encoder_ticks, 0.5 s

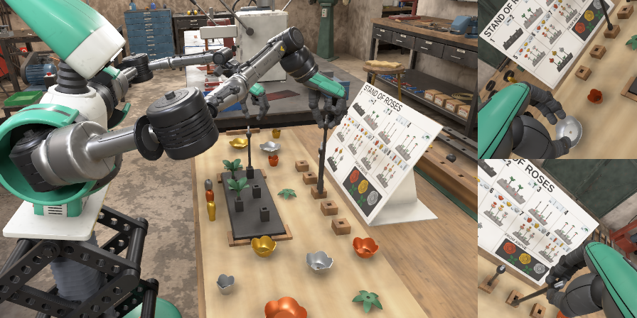R joints 119 24 -89 74 75 -78 50, 659 -66 269, 1 0 -100, 100 2 1, 4, tips 15 37 124, 25 55 126, 6 58 125, -10 41 57, -22 41 52. L joints 108 79 -89 107 91 -61 4, 540 319 165, 0 0 -100, -91 41 0, 25, tips 15 -27 124, 24 -67 125, 6 -67 125, -10 -40 66, -22 -39 59. Torso joints 189. Base. Camera 360 -895 598, 9 89 -44, 99 -12 -4
3402,2324,1034,2890,2899,1162,2620,4,15,37,124,25,55,126,6,58,125,-10,41,57,-22,41,52,3282,2947,1040,3263,3086,1358,2097,25,15,-27,124,24,-67,125,6,-67,125,-10,-40,66,-22,-39,59,189,0,0,2048

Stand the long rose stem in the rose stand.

3479,2341,1075,3052,2947,1046,2745,0,17,54,118,22,45,122,6,50,122,-10,42,57,-22,42,51,3285,2948,1043,3264,3087,1355,2097,25,15,-27,124,24,-67,125,6,-67,125,-10,-40,66,-21,-39,59,187,0,0,2048
